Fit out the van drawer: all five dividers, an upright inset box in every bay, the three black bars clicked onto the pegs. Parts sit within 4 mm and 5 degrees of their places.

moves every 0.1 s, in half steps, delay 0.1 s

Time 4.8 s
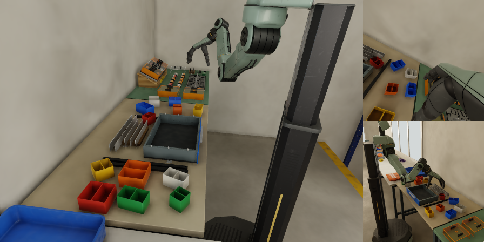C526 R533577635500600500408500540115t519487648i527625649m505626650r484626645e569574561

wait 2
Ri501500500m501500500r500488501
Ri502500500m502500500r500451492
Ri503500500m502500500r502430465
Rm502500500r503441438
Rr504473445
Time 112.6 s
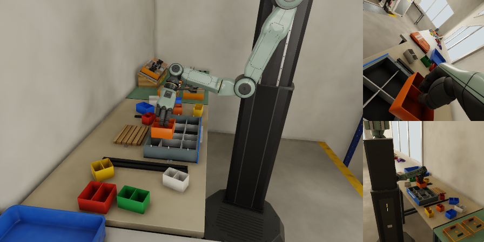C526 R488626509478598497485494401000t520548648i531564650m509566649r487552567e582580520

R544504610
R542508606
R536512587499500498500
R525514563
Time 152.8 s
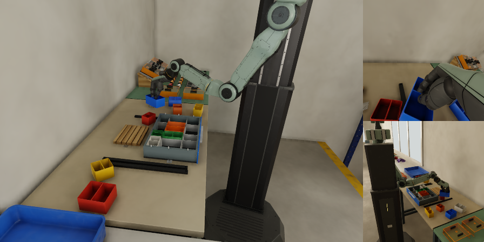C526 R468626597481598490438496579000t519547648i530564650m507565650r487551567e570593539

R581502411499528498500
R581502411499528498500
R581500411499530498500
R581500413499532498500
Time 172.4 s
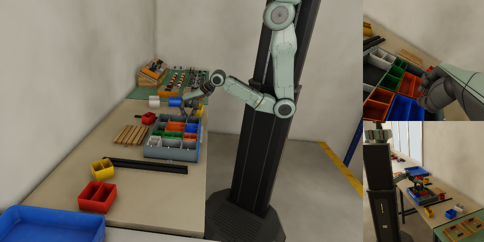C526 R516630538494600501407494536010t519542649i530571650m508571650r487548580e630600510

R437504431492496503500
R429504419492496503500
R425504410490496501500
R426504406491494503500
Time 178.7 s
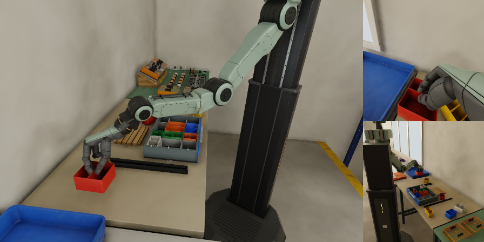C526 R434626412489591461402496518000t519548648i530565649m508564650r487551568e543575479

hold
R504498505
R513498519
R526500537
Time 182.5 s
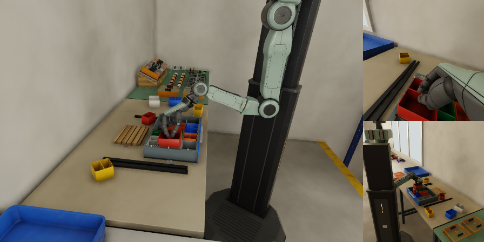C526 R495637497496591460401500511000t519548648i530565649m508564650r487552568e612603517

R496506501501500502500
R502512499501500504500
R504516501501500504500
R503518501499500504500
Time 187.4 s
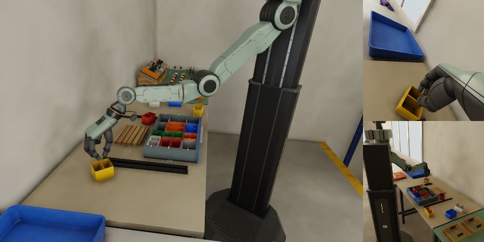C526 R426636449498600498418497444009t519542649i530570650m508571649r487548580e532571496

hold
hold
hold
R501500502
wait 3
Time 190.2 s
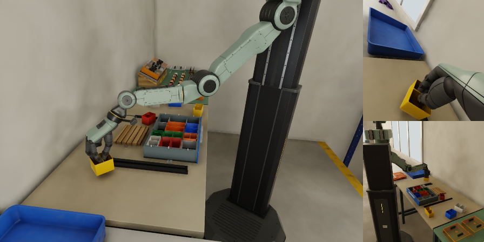C526 R426638450497600498417496444000t519549648i531565650m509566650r487548575e532571496

R500442500r500501497
R498468501r500501497
hold
R500498500r500501497
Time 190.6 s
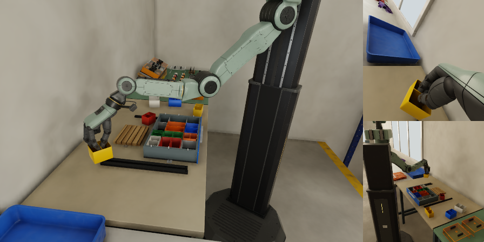C526 R426626450497600498417496444000t519549648i530565650m508566650r487549571e533572496

hold
R503500501
R509500514500506500500r499502499
R519500529500514500500
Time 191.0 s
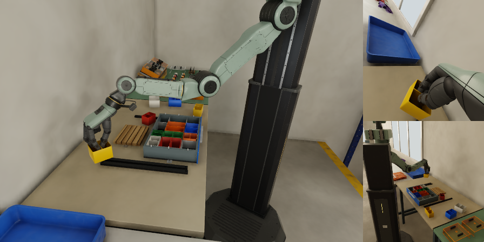C526 R426625450497600498417496444000t519549648i530565650m508566650r487550568e533572496

R533500550500526500500
R545500567500536500500
R554500580500542500500
R561500587500546500500
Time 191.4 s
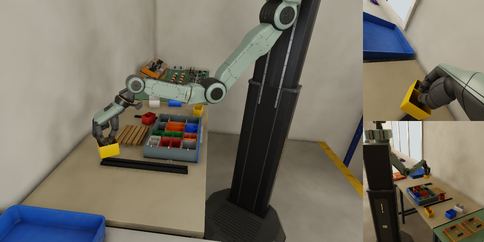C526 R433625460496600498408496461000t519549648i530565650m508566650r486552568e543582500

R565500591500550500500
R568500595500552500500
R570502594502552499500
R571502591502552499500
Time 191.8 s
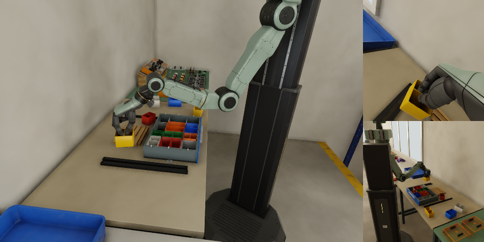C526 R447625480495600499400495497000t519549648i530565650m508566650r486552568e560593506

R571500591502552499500
R573500591504552499500
R575502590504552499500
R576502587502552499500
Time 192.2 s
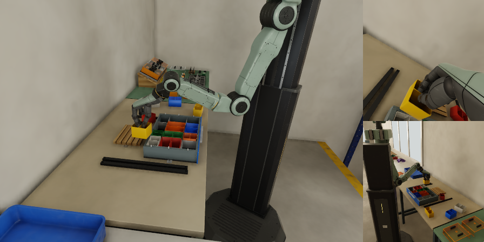C526 R463625500494600501407494535000t519549648i530565650m508566650r486552568e575599511

R578502587502554499500
R578500587501554497500
R577500585501552497500
R578502582504552499500
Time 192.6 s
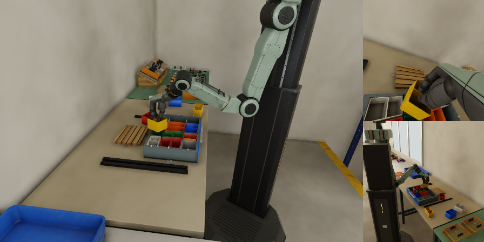C526 R480625520494600503428494569000t519549648i530565650m508566650r486552568e586602514

R583502583504552499500
R582500581501552497500
R584500580501552497500
R584502580503552497500
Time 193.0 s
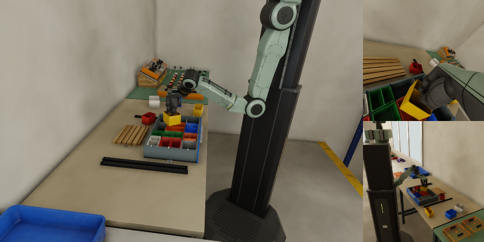C526 R498625538496600505460494591000t519549648i530565650m508566650r486552568e595603516

R585506578504552499500
R584508574504552499500
R571512562501544497500
R552516545501532497500
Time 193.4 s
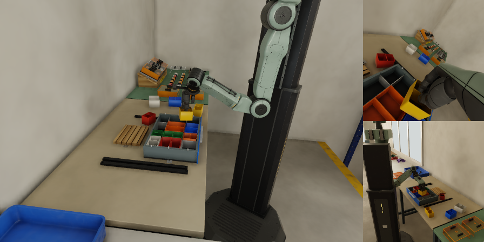C526 R517626555498600507498493600000t519549648i530565650m508566650r486552568e602603517

R534514528503520497500
R516508515503510497500
R506502506
hold
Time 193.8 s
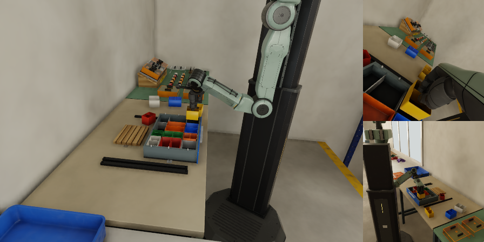C526 R525629562500600508514492599000t519549648i530565650m508566650r486552568e605603517

hold
R500500500
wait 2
R499512498500502500500
R498522494
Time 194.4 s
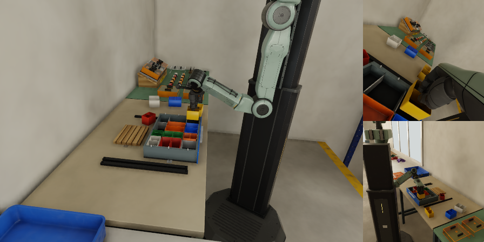C526 R525629562501600508515492599000t519549648i530565650m508566650r486552568e605603517

R498522494
R499520498
R505516502
R508510505
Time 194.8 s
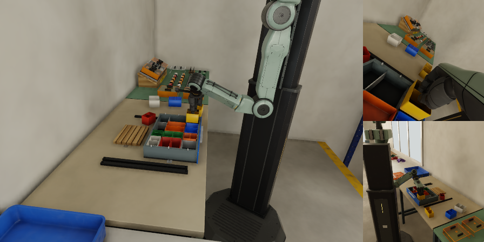C526 R525633561501600508515492598000t519549648i530565650m508566650r486552568e606603517

R506510504
R503514501
R500520500
R500526500
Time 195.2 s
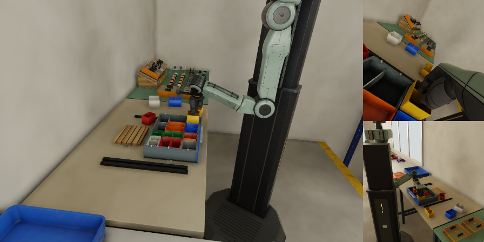C526 R526636562501600508515492598000t519549648i530565650m508566650r486552568e608603517

R500528500
R500528500
R497526499
R497522499
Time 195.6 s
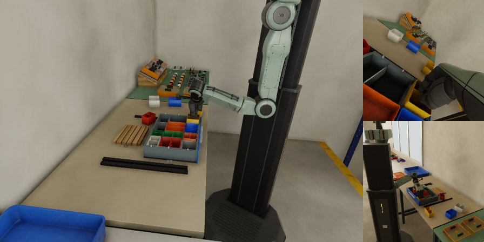C526 R526642562501600508515492598000t519548648i530565650m508566650r486552568e609603517

R500520500
R500516500
R500508500
hold
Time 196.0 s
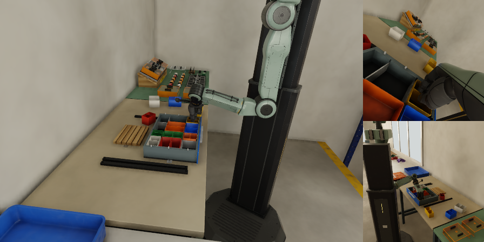C526 R525647562501600508515492598000t519548648i530565650m508566650r486552568e609603517

hold
Rt501507498i499496499m500496498
Rt501500500i500500501m500499500
Rt500499500i500501500m500501500
hold
Rt500500499i500501499m500501500
Rt500499500i500501500m500501500
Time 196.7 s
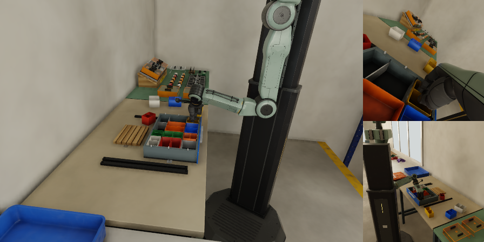C526 R525647562501600508515492598001t519547649i531566651m508567650r486552568e609603517

Rt500496500i500504500m500505500
Rt500496500m500504500
Rr500500501
R500500500t500499500
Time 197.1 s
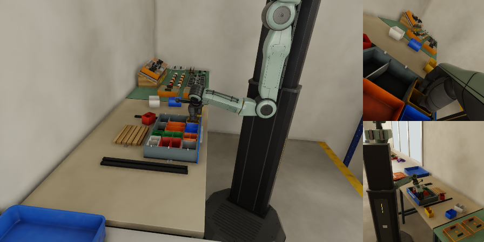C526 R525647562501600508515492598008t519543648i531570650m508570649r486552568e609603517

R500490500
R500470500m500503501
R502452512m500501500r500498502
R507444531501502502500m500499500r501497506
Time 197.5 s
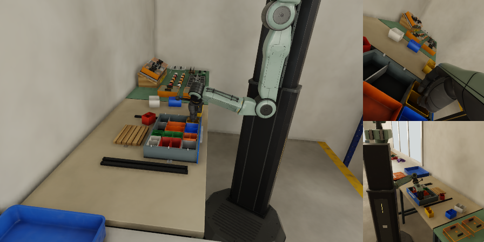C526 R526643562501600508515492598010t519542649i531571650m508572650r486552569e609603517

R515456558500502506500r501497508
R518480587499502509500t500499500r500499507
R524496602500504511500r500500505
R525500606502504512500r500500503
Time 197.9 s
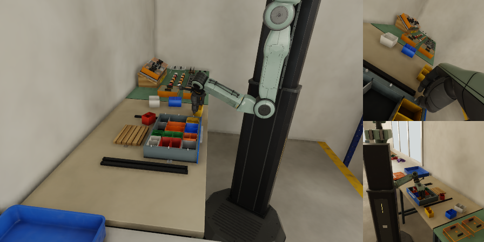C526 R529635577496600507517494598010t519542649i531571650m508571650r486549577e609603516

R525500604502502512500
R525502604501502510500
R525502606501504510500
R525504606502504512500
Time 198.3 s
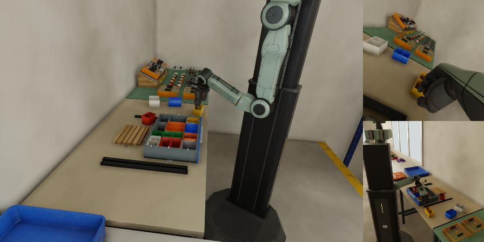C526 R534636600488599506520496598010t519542649i531571650m508571650r487549579e606603515

R521506594501502510500
R517510572503502508500
R511508549504502505500
R505506526
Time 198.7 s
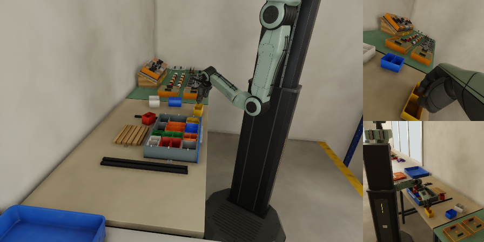C526 R538637618481598507521497598010t519542649i531571650m508571650r487549579e601603520

R502504512501502502500
hold
R501502502
hold
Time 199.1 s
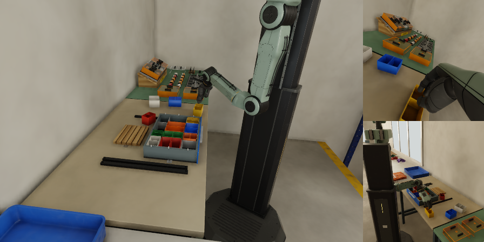C526 R538637621480598507522497597010t519541649i531571650m508571650r487549579e600603521

R500500500
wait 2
R499520498502498499500
R499540496
R499546498
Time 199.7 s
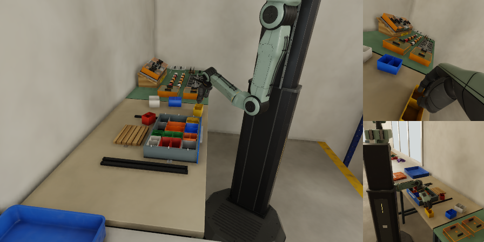C526 R538639621480598508522497598010t519542649i531571650m508571650r487549579e601603521

R500542500
R500532500
R500520500
R500510500
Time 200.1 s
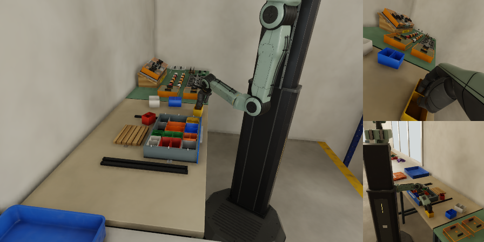C526 R538648621480598508522497598010t519541649i531571650m508571650r487549579e602603520

hold
hold
hold
Rt501503500i500495499m500496499
Rt501505500i500494499m500494499
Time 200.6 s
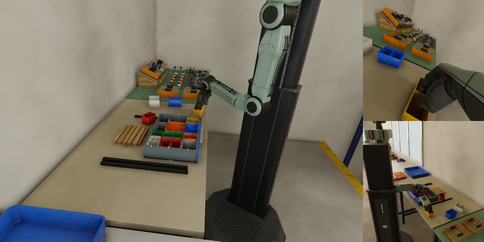C526 R538650621480598508522496598010t519542649i531571650m508571650r487549579e602603519

Ri500494500m500495500
Rt500504500i500496500m500496500
Rt500499500i500499500m500498500
Rt500506498i499498499m500498499r500500499
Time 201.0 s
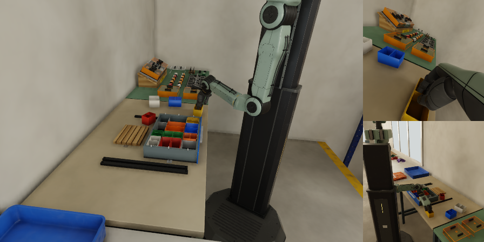C526 R538649621480598508522496598001t520545649i531565650m508565650r487549579e602603519

Rt501512496i499496498m500497498r500500496
Rt502516494i499494497m500495496
R500498500t502514495i499494497r500500496
R500496500i498493497m499493497r500500497
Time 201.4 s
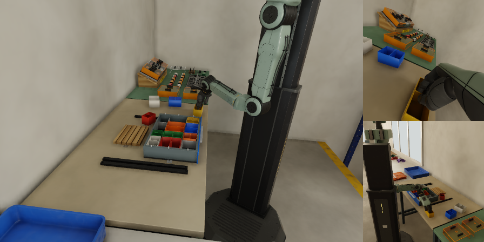C526 R538650621480598508522496598000t520548648i531565650m508565649r487549576e602603519

R500482500r500500497
R500458500r500501497
R500434500r500501497
R500420500
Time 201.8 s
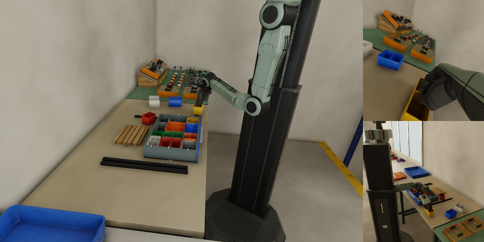C526 R538643621480598508522496598000t520548648i530565649m508565649r487549572e601603520

R500420500r500501497
R500432500
R500454500
R500480500t501513496r500501498
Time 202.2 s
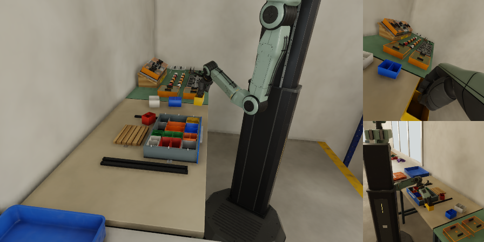C526 R538627621480598508522496598000t520548648i530565649m508565649r487551569e599603523

hold
hold
R488500483500498500500
R472500463
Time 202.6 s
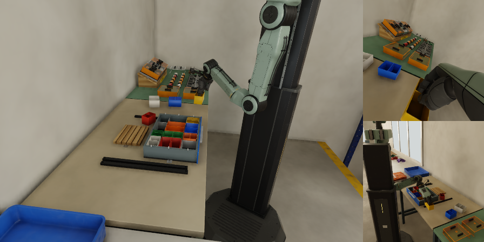C526 R538626620480598508521496598000t519548648i530565649m508565649r487551567e598603523

R458500443
R447500430502498499500
R441500417499496498500
R437500412499496498500
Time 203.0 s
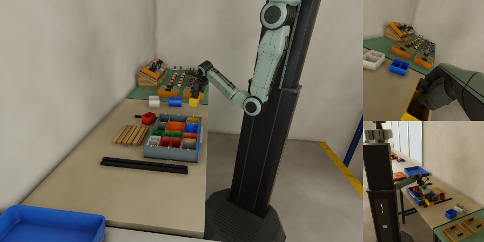C526 R528626607481598509520495598000t519548648i530565649m508565649r487551567e599603521

R434502411500496500500
R433502409
R433500409498496501500
R431500410
